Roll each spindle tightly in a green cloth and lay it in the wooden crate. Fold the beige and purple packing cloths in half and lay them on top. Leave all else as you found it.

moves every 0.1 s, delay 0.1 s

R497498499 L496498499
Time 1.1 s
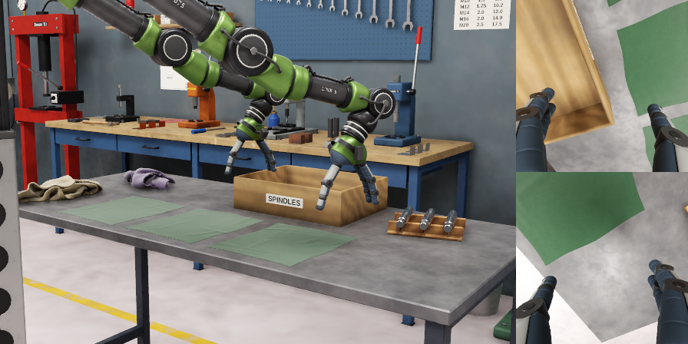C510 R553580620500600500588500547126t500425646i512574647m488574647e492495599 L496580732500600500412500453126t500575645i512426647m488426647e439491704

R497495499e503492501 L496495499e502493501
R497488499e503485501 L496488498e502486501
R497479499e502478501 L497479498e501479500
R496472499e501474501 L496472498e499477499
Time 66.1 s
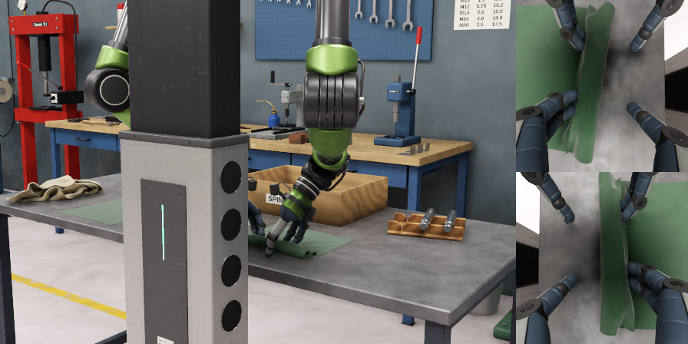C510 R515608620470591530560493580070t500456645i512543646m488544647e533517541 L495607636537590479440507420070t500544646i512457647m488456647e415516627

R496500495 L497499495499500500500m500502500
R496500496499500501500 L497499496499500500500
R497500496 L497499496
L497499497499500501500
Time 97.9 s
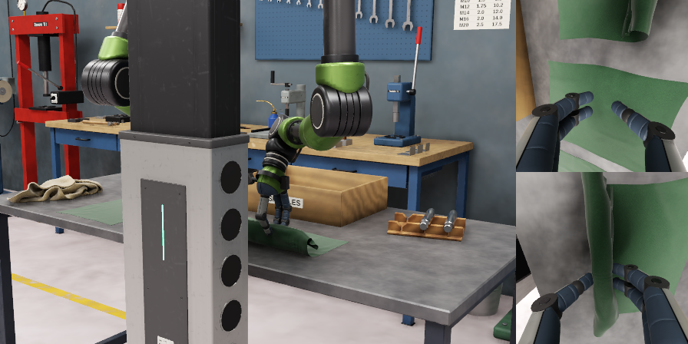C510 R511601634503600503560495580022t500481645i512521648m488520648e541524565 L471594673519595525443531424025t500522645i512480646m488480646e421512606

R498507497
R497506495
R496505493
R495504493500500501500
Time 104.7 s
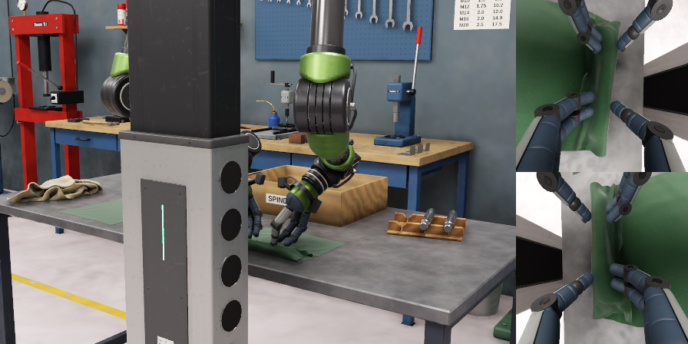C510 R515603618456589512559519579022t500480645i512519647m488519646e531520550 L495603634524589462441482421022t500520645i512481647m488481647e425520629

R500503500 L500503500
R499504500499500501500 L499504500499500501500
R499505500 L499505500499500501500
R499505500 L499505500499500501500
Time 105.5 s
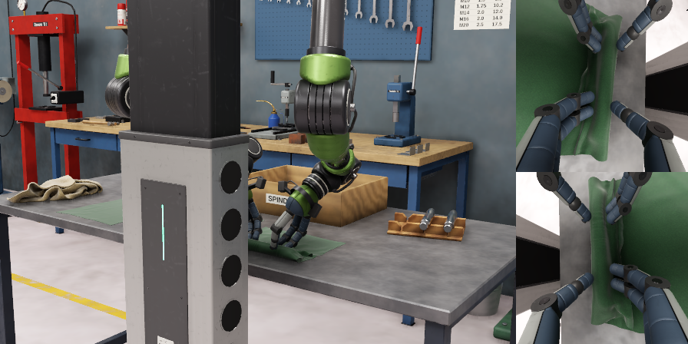C510 R514606618455589511559521578022t500480645i512519647m488519646e531521552 L495606634522589459441479422022t500520645i512481647m488481647e427521630

hold
hold
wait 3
R501499502 L501500502
R503499504 L502499503
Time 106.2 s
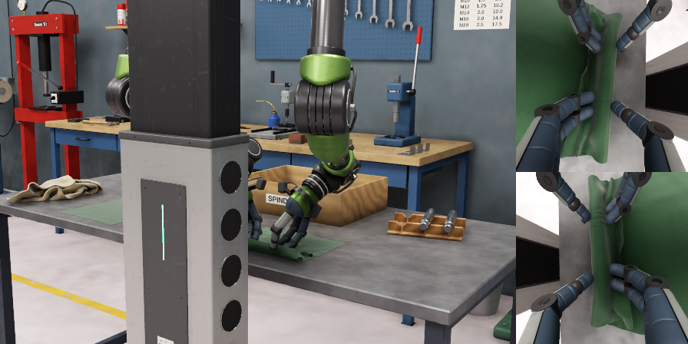C510 R514606618455589510559521578022t500480645i512519647m488519646e531521552 L495606634522588459441479422022t500521645i512481647m488481647e428521631

R504498505 L503498505t500499500
R504498506 L504498505
R504498506 L505498506
R505498506501500499500 L505498506501500500500
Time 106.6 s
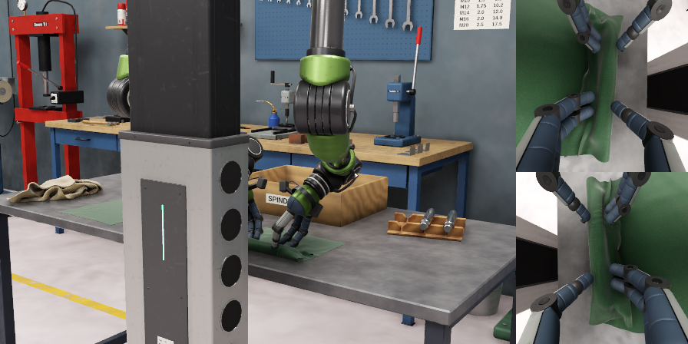C510 R515606619455589510559521578023t500479645i512519647m488519646e531521553 L495606635522588459441479422023t500521646i512481647m488481647e429521631

R505498506 L505498506
R505498506 L504498506
R504498506501500499500 L504498506501500499500
R504498506t500501500 L505498506
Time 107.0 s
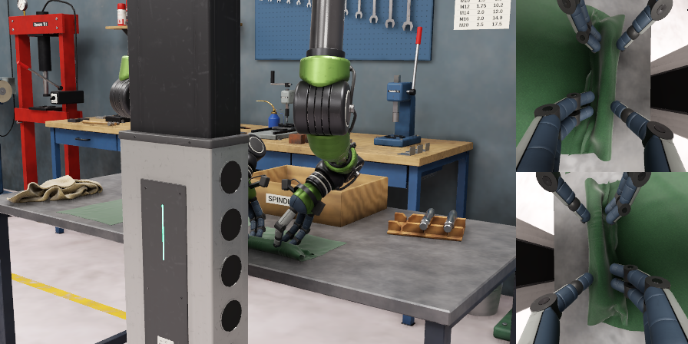C510 R517605622455589511559520578023t500479646i512519647m488519646e531521555 L497605637522589460441479422023t500521646i512481647m488481647e430522631

R504498506501500499500 L505499506501500499500
R505499506501500499500 L505499506502500499500t500498500
R505499506502500499500 L504499506502500499500
R505500506502500499500 L504499506502500499500
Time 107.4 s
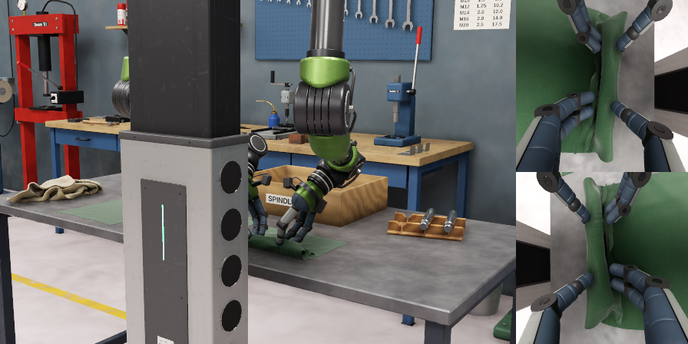C510 R518604624456589512559519579023t500479645i512519647m488519646e531522556 L498605639523589460441481422022t500521646i512481647m488481647e431522632

R504500506502500499500 L504500506502500498500
R504500506502500498500 L505500506
R504500506502500498500 L505500506502500498500
R504501506502500498500 L505501506t500500499
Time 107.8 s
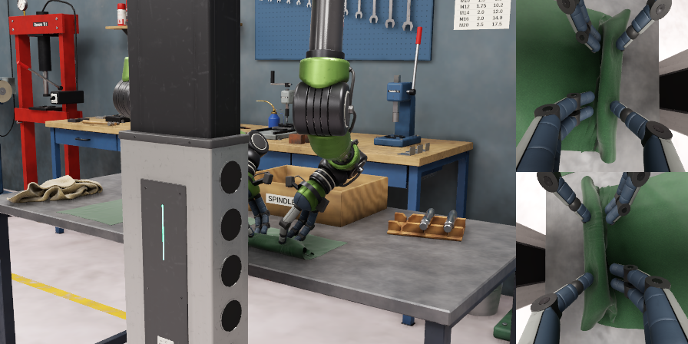C510 R520604626457589514559517579023t500479646i512519647m488519646e531522557 L500604641525589462440483421022t500520646i512481647m488481647e432522632

L503501504502500499500
R502501503
R501501501
Lt500499500
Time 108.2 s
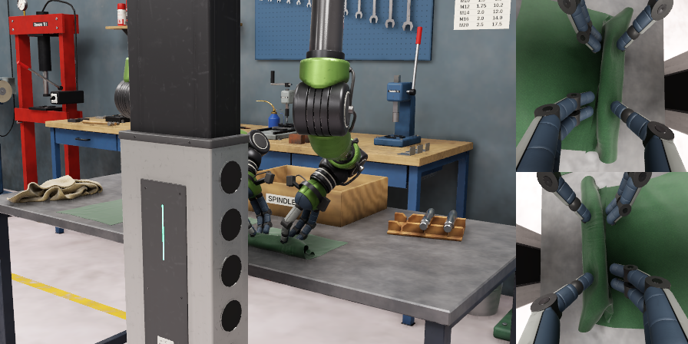C510 R521604627458590515559514579023t500479646i512519647m488519646e531522557 L501604643525590464440485421023t500521645i512481647m488481647e432522632

hold
hold
R500499500502501498500 L500499500502500499500t500499501
R500498500503501496500 L501497500504499498500
R500500501506501493500 L501500500508499496500
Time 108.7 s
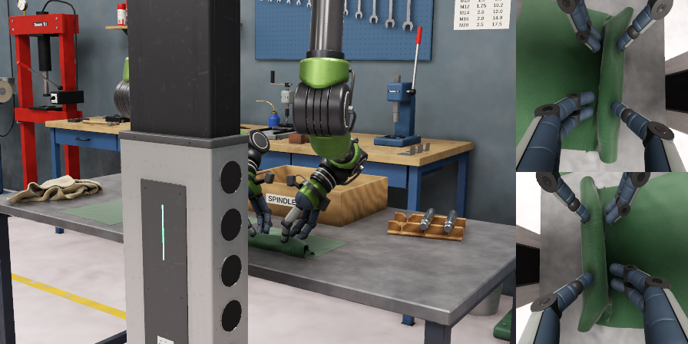C510 R521604627459590516560513579023t500479646i512519647m488519646e531522557 L501604643526590465440486421023t500521646i512481647m488481647e432522632

R500504502509501490500 L502504500511499493500t500498500
R500507502512501488500t500502500 L502508501515499491500
R502510503515501486500 L503510503517499489500
R504509505516500486500 L504510504518500488500
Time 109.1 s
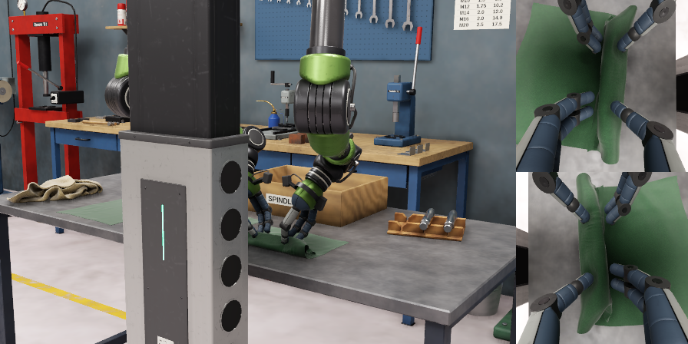C510 R521604628467592523561502579023t500479645i512519647m488519646e531521552 L502604643531591474441497420023t500521646i512481647m488481647e427521630

R505504506517500486500t500499500 L505504506518500488500
R505499507518499487500 L505500507518500487500t500500499
R505497506518499487500 L504497507517501487500
R506493507518499488500 L505493507517501486500
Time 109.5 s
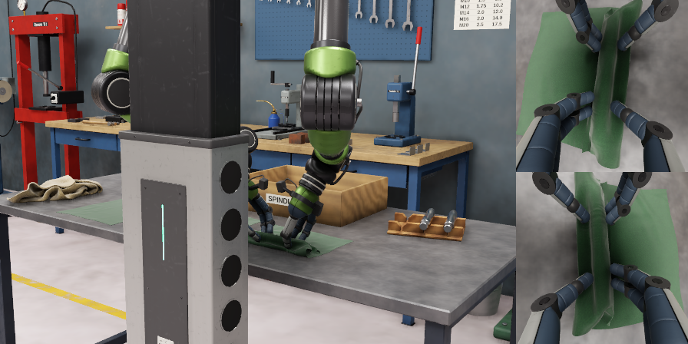C510 R523606630483589542559475577023t500479646i512519647m488520646e533518543 L504607646545589494442524422023t500520646i512481647m488480647e419518629

R506492507518499489500 L505491507516502486500
R506495508515499491500 L506495508513501487500
R506500508512498493500 L505500508510501490500
R505505507508499496500 L505505507
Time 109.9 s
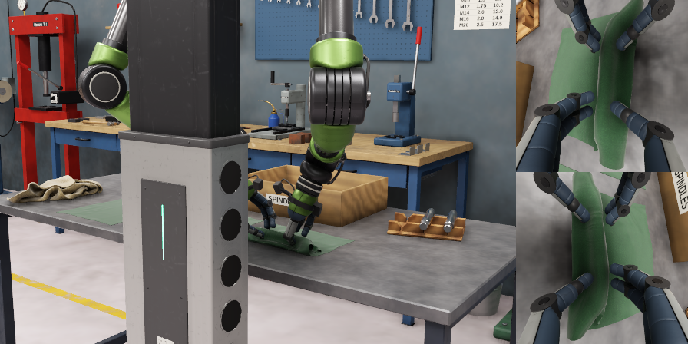C510 R525604633492581558554455571023t500479646i512519647m488519646e535515536 L506604649558581508446545429022t500521645i512481647m488480647e411515629

R504508505 L503508505t500500501
hold
Rt500501500
hold
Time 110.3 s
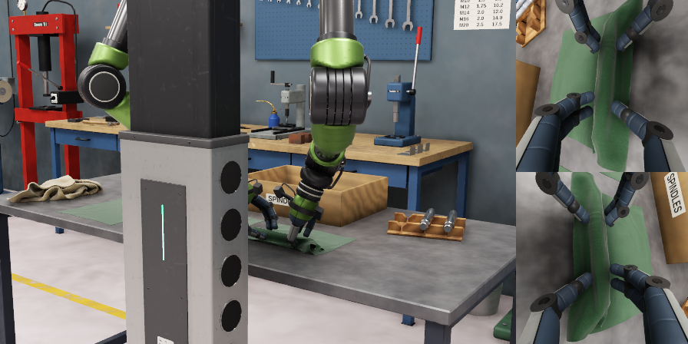C510 R527606635494578562552450569023t500479646i512519647m488519646e536515536 L507606650561579511448549430023t500521646i512481647m488480647e410515629

hold
R498500497 L499500497
R496499495 L497499495
R495498493 L495498493
R494498492 L493498492
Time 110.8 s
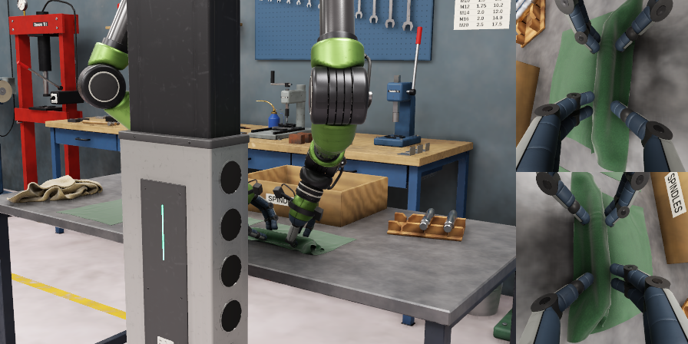C510 R526606634494578562552449569022t500480646i512519647m488519646e536514535 L507606650561579511448549431023t500521646i512481647m488480647e410515630

R494498491 L493498492
R493498491 L493498491
R494498492 L494498492
R494498492 L494498492
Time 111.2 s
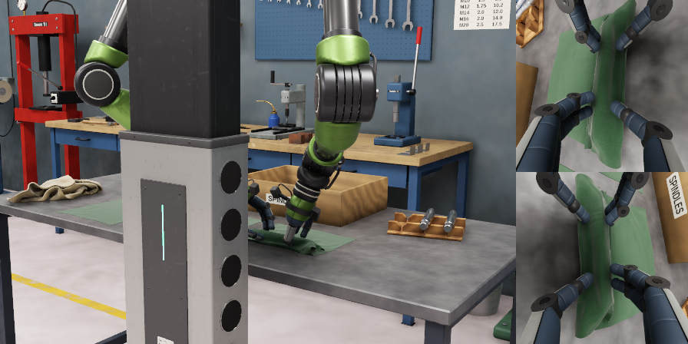C510 R524605632494578562552450569022t500480646i512519647m488519646e539513533 L504606647560579511448549430022t500520646i512481647m488480647e407513631

R494498492 L494498492
R494498492 L494498492
R493498492 L494498492
R494498492 L494498492
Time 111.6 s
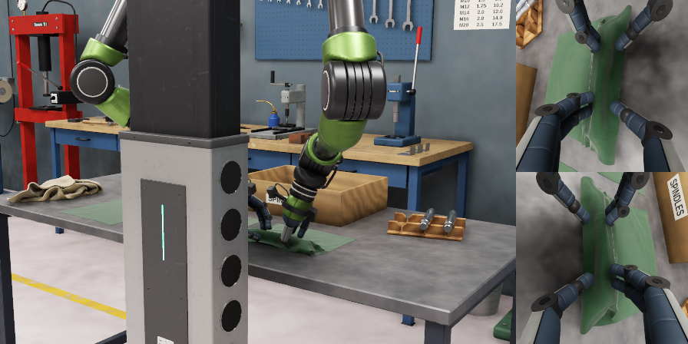C510 R522605629494578562552450569022t500480646i512519647m488520647e542512531 L503605644561579511448549430023t500520646i512481647m488479647e404512633

R494498491 L493498491
R494498492 L494498492
R494498492 L494498492
R494498492 L494498492
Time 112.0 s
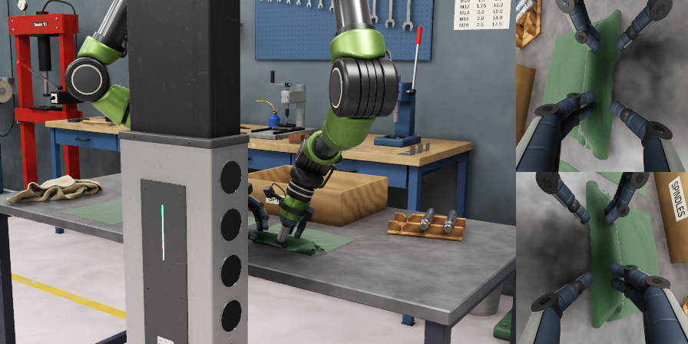C510 R520604627494578562552450569022t500480646i512519647m488520646e546511529 L501604642560579511448549430022t500520646i512481647m488480647e401511637

R494498492 L494498492
R494498492 L494498492
R493498492 L494498492
R493498492 L494498492
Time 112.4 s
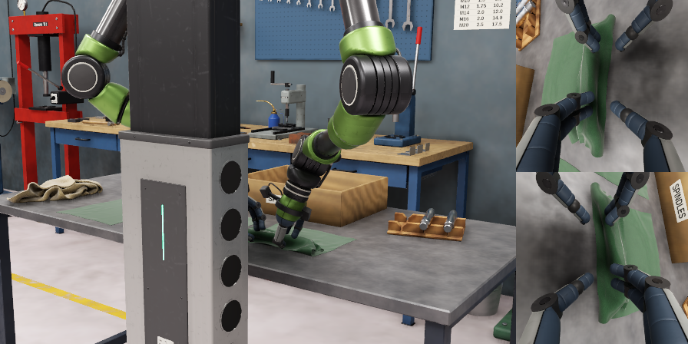C510 R518604624494578562552450569022t500480646i512519647m488520646e551510529 L498604639560579511448549430022t500520646i512481647m488480647e399510641

R493498492 L494498492
R494498492 L494498492
L496498494
hold
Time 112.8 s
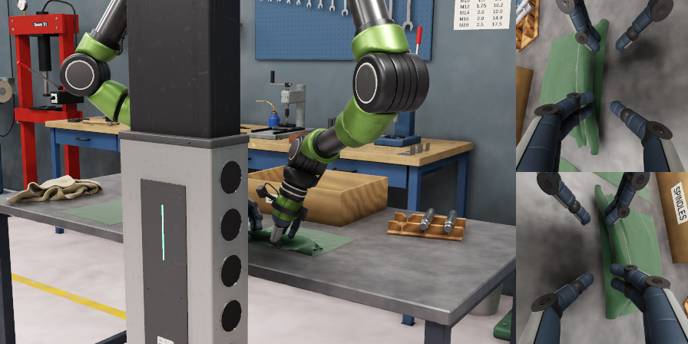C510 R516603621494578562552449569022t500480646i512519647m488520646e558509529 L497603636560579511448549430022t500520646i512481647m488480647e397508647

hold
hold
hold
R501498501498500501500 L500498502499500501500
R503495503495500503500 L501495505496501503500
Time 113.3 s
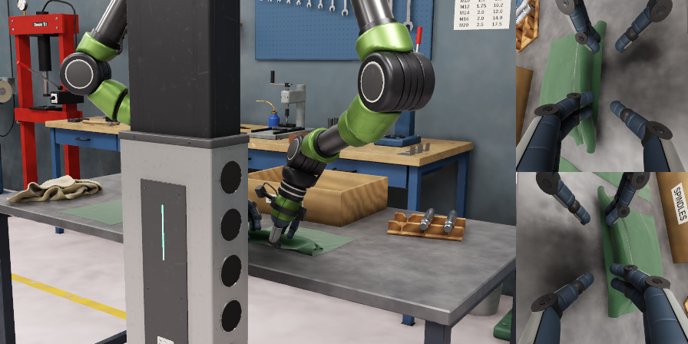C510 R516603620494578562552450569022t500480646i512519647m488520646e560508530 L496603636560579511448549430022t500520646i512481647m488480647e397508649

R506491507492500506500 L502491509493501505500
R508489510490500508500 L503489513491500506500
R510489513489500508500 L504489517490500507500
R511491515489500508500 L505492521489500508500
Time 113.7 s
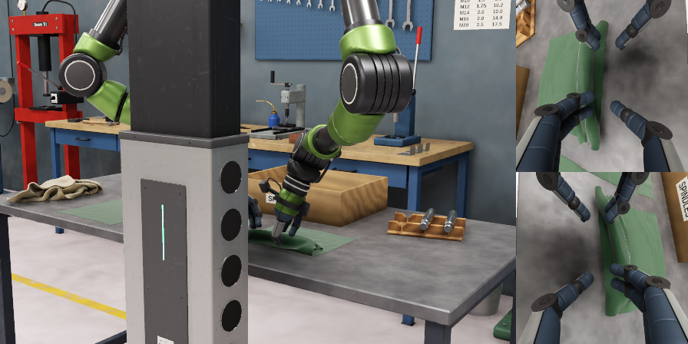C510 R517601622490582556554457572022t500480646i512519647m488519646e548509527 L496601638557582505445543428022t500520646i512481647m488480647e398509637

R513494517490500508500 L508495524489500508500
R513496518490500508500 L509498525490500508500
R513497517491500507500 L509499525491500507500
R512498515491500506500 L507499523492500506500
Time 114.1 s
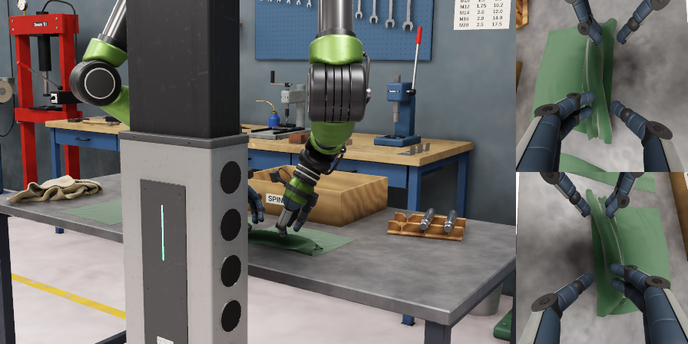C510 R520598626482587547558471576022t500480646i512519647m488519646e534514534 L498599644550586495442529424022t500520646i512481647m488480647e410513623

R510498512493500505500 L506499518494500505500
R507499509495500504500 L504499513495500504500
R504499506
L501500504
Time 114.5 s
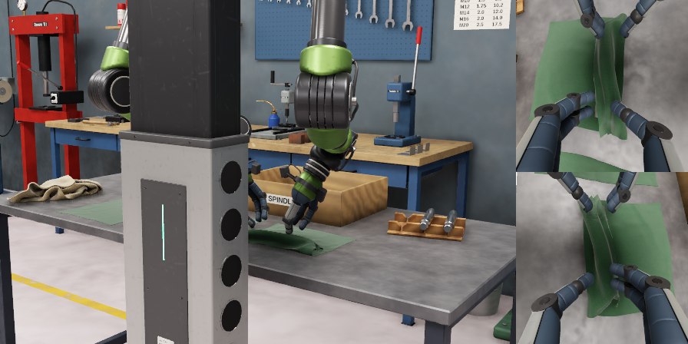C510 R524598631476589539559481578022t500480646i512519647m488519646e530518543 L500598651545589488441520422022t500520646i512481647m488480647e420517622

R500500501499500500500
hold
R500499499
hold
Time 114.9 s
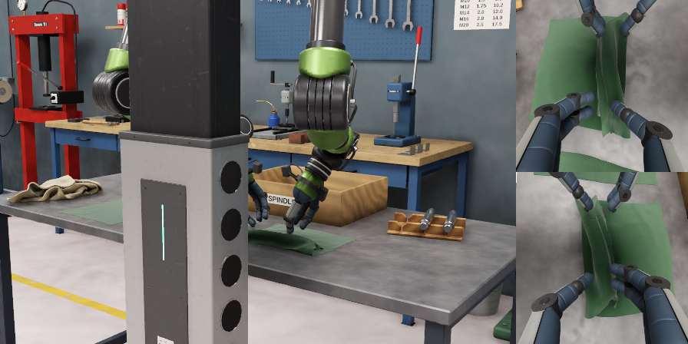C510 R524598632475589538559483579022t500480646i512519647m488519646e530518545 L500598652544589487440518422022t500520646i512481647m488480647e422518623

hold
R501501501 L500501500
R502502504 L501502500
R504503507 L502505501
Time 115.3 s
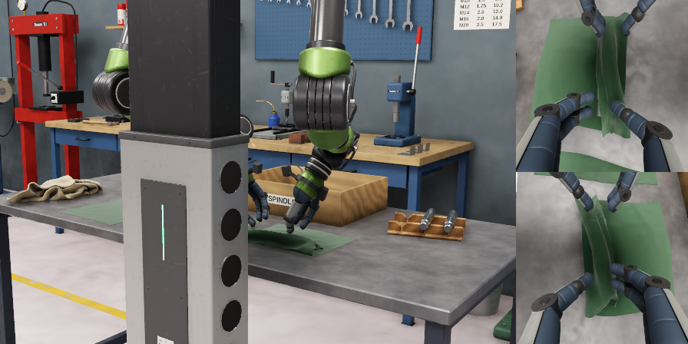C510 R524598631476589538559483579022t500480646i512519647m488519646e530518544 L500599652544589487441518422022t500520646i512481647m488480647e422518623

R506504510 L502507502500500501500
R507505512501500500500 L503508503
R507506513 L503509503
R506508511 L503509504
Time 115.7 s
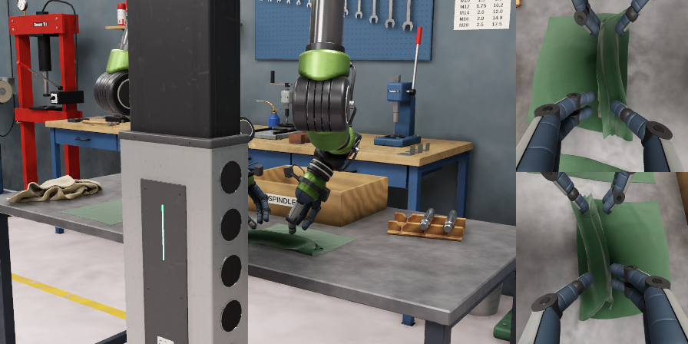C510 R526599634476589538559483579022t500480646i512519647m488519646e530519548 L501600652543589487440518422022t500520646i512481647m488480647e423519624

R506510509 L503509503
R504510505 L502507503
R503508503 L502505502
L502502502
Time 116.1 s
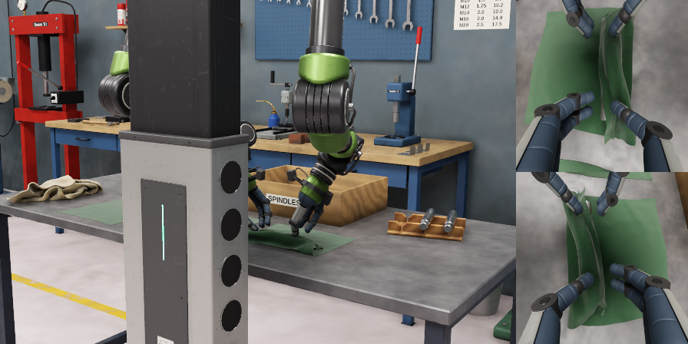C510 R528602637475589538559483579022t500480646i512519647m488519646e530521552 L502603654543589487440517422022t500520646i512481647m488480647e425519625

R501503501t500499500 L502499503
L503498504
L504498505t500500499
Rt500498501 L504499505
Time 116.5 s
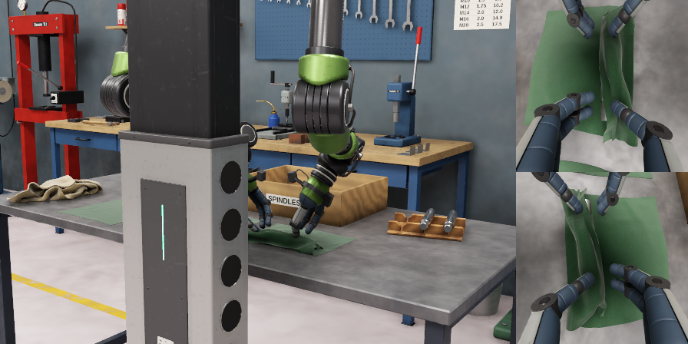C510 R528602638475589538559483579022t500481645i512519647m488519646e530521552 L503604654543589487440517422022t500521646i512481647m488480647e426520626

L504499505
L504500505
Rt500498501 L504500505
L504501505
